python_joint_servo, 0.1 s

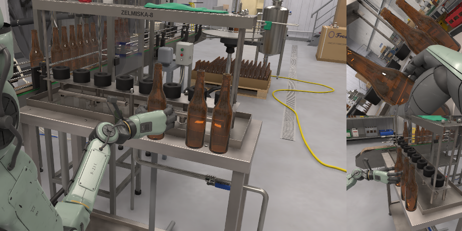R joints -57 20 96 -56 -42 136, 575 554 108, 50 86 -3, 86 -50 2, 60, tips 19 15 149, 27 94 150, 5 95 150, -16 93 145. Torso joints 577. Camera 158 -426 498, 41 84 -36, 91 -42 6
arm.servo_j([-0.990, 0.352, 1.678, -0.977, -0.738, 2.376])
arm.gripper.move(0.060)
arm.move_thumb(0.019, 0.015, 0.149)
arm.move_index(0.027, 0.094, 0.150)
arm.move_middle(0.005, 0.095, 0.150)
arm.move_ring(-0.016, 0.093, 0.145)
torso.move(0.577)

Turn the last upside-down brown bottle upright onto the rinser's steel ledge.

arm.servo_j([-0.991, 0.348, 1.670, -0.988, -0.732, 2.392])
arm.gripper.move(0.046)
arm.move_thumb(0.021, 0.037, 0.146)
arm.move_index(0.027, 0.083, 0.149)
arm.move_middle(0.005, 0.088, 0.149)
arm.move_ring(-0.016, 0.089, 0.145)
